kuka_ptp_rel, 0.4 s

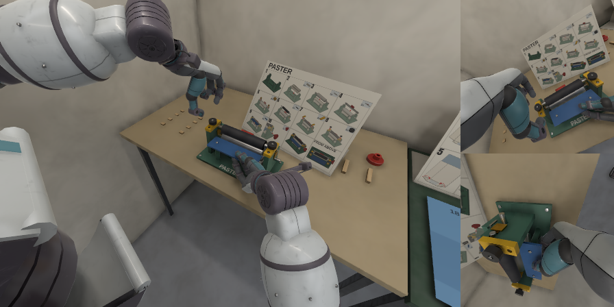R joints 49 -3 -51 117 26 -78 173, 525 356 894, 32 95 0, -3 1 -100, 0, tips 21 49 153, 33 69 154, 9 70 154. L joints 123 104 -82 138 69 -72 51, 503 470 1040, 2 0 -100, -97 -24 -2, 36, tips 23 -19 141, 23 -97 142, 8 -54 93. Torso joints 396. Base. Head 47 45. Camera 205 59 1349, 48 51 -71, 73 -69 0

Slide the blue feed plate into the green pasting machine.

R: PTP_REL {A1 -0.02, A2 0.22, A3 -0.15, A4 -0.15, A5 0.03, A6 0.39, A7 0.01}
R: GRIP(0.0)
L: GRIP(36.7)
L: SET_thumb({thumb_x 0.6, thumb_y 1.7, thumb_z 1.5})
L: SET_index({index_x 0.0, index_y -2.6, index_z 1.9})
L: SET_middle({middle_x 0.0, middle_y 0.1, middle_z 1.6})
